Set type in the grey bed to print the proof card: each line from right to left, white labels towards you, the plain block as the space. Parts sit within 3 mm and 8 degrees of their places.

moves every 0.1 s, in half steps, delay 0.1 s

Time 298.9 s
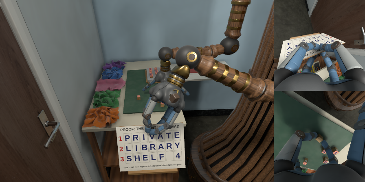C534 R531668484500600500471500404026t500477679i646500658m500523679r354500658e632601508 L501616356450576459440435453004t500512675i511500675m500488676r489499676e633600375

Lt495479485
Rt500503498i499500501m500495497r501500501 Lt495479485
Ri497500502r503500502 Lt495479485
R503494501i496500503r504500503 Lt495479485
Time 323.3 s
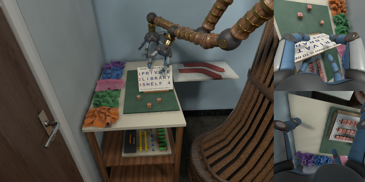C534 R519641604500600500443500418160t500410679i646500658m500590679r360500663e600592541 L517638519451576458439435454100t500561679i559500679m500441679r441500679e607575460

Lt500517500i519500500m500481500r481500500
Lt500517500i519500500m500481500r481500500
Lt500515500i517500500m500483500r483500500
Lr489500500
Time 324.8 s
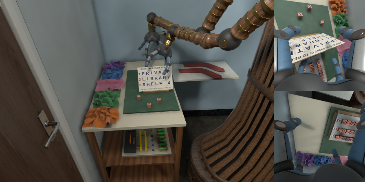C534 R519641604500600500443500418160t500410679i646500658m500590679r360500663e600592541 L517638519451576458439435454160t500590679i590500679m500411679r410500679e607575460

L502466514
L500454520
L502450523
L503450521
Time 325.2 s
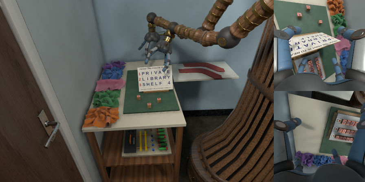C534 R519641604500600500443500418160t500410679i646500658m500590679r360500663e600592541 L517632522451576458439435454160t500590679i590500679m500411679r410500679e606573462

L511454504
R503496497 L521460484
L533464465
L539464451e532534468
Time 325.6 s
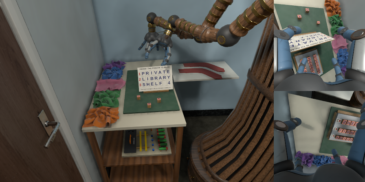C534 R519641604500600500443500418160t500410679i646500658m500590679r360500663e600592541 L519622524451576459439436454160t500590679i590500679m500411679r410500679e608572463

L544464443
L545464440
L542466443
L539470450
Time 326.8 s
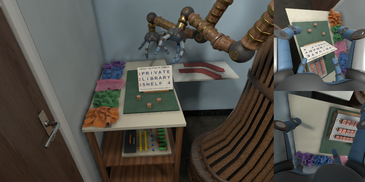C534 R519641604500600500443500418160t500410679i646500658m500590679r360500663e600592541 L535609504451576458439435454160t500590679i590500679m500411679r410500679e618586446

hold
hold
hold
hold
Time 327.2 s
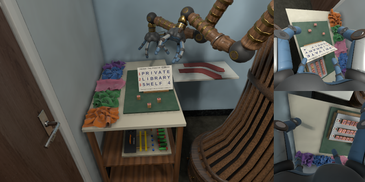C534 R519641604500600500443500418160t500410679i646500658m500590679r360500663e600592541 L535609504451576458439435454160t500590679i590500679m500411679r410500679e618586446

hold
hold
hold
hold
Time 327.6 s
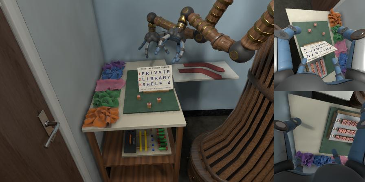C534 R519641604500600500443500418160t500410679i646500658m500590679r360500663e600592541 L535609504451576458439435454160t500590679i590500679m500411679r410500679e618586446

done
